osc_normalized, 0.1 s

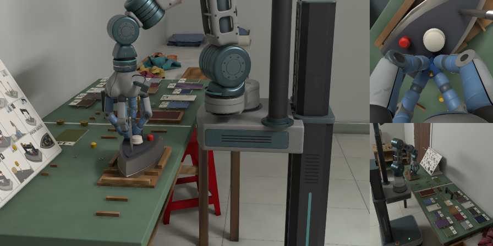R 329 296 90, 0 -1 -100, 100 0 0, 14, tips 0 -17 157, 18 0 158, 0 17 157, -19 0 158. Base. Camera -13 1470 493, 15 -94 -31, -99 -15 -2

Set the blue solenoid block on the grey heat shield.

[-0.002, 0.001, 0.010, 0.000, 0.000, 0.000, 1.00, 0.000, 0.000, 0.000, 0.000, 0.000, 0.000, 0.000, 0.000, 0.000, 0.000, 0.000, 0.000, 0.000, 0.000, 0.000]
